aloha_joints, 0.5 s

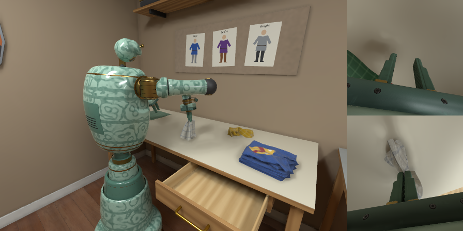R joints 98 43 -104 111 116 -108 104, 442 -226 940, 0 -21 -98, -1 -98 21, 2. L joints 41 29 -34 119 88 -130 23, 480 158 940, 34 -16 -93, -91 -31 -28, 34. Torso joints 331. Base. Camera -503 -886 1320, 72 63 -29, 65 -76 -1
[0.714, 0.508, -0.601, 2.070, 1.532, -2.268, 0.394, 0.31, 1.710, 0.744, -1.808, 1.936, 2.030, -1.892, 1.823, 0.02, 0.331, 0.000, 0.000, 0.000]

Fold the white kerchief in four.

[0.715, 0.508, -0.601, 2.070, 1.532, -2.269, 0.394, 0.31, 1.662, 0.474, -1.939, 1.790, 2.007, -1.958, 2.007, 0.05, 0.331, 0.000, 0.000, 0.000]
